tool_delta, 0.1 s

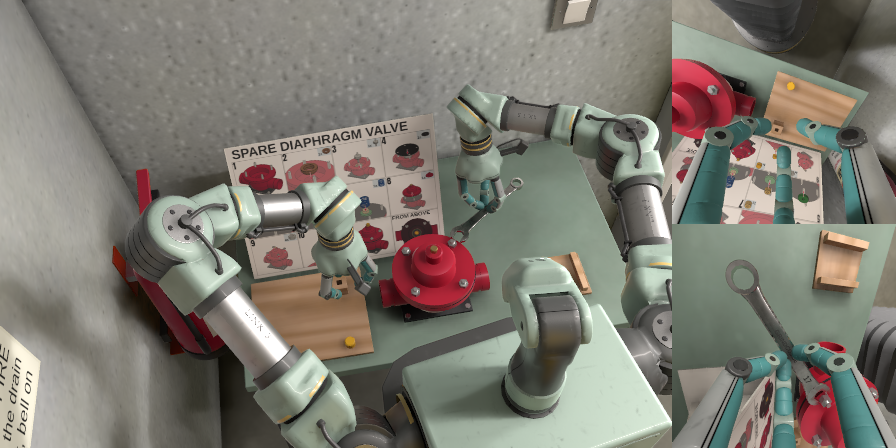R 193 1178 848, 14 97 -20, -32 -15 -94, 4, tips 0 -5 145, 16 10 147, -6 3 146. L -91 1090 626, 0 100 0, -55 0 -83, 34, tips 0 25 147, 22 -12 146, -21 -12 147. Camera 1307, -8 82 57, 100 10 0

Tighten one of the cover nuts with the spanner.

R495506500500500501536t500528479i463478467m535480464 L500500500500500500501t500500500i500500500m500500500
